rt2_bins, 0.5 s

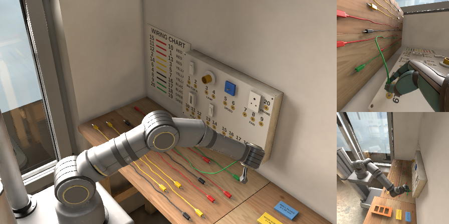R 644 -105 127, 71 3 -71, -4 100 0, 1, tips 13 30 104, 13 50 105, 5 38 53. Base. Camera -183 -690 993, 52 64 -57, 77 -63 0

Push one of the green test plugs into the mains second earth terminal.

0 133 129 128 128 128 128 255 128 128 128 128 128 128 128 128 128 128 128 128
